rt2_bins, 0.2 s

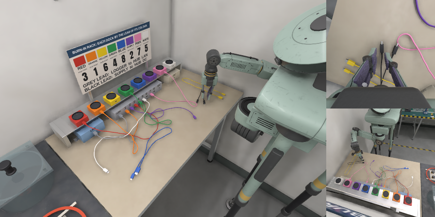R 528 -182 899, 1 0 -100, 81 58 0, 21. Base. Camera 150 638 1582, 49 -56 -67, -76 -66 -1

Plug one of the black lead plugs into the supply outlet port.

0 131 128 122 128 128 132 211 128 128 128
